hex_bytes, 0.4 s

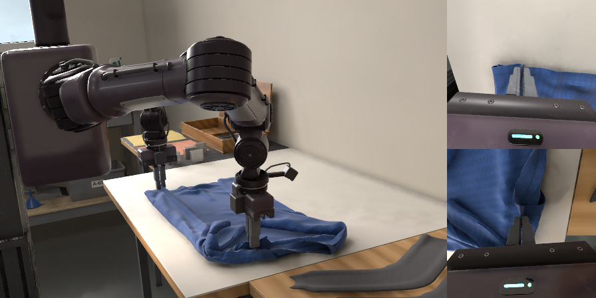R 30 446 1040, -4 99 10, 38 10 -92, 2. L -232 457 1547, 0 100 0, 93 0 38, 5. Base. Camera 1307, -2 22 97, 100 8 0

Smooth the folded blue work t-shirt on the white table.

7E980776F96D806807FFF8F38617D27F87E5801F03800800800
